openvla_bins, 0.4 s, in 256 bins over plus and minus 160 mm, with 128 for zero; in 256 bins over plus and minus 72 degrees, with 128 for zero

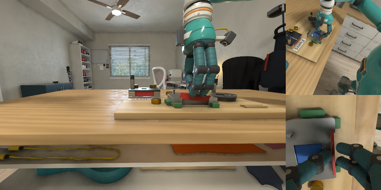R 122 -12 260, 0 100 5, 4 5 -100, 5, tips 0 -11 145, 12 12 146, -12 11 147. L -222 -259 124, 88 44 20, 27 -11 -96, 126, tips 0 75 145, 12 -74 147, -12 -74 147. Base. Camera 87, 0 -99 -17

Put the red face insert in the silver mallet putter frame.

128 128 128 128 128 128 29 128 124 128 128 128 128 128 129 127 128 128 128 128 128 128 255 128 128 128 128 128 128 128 128 128 128 128 128
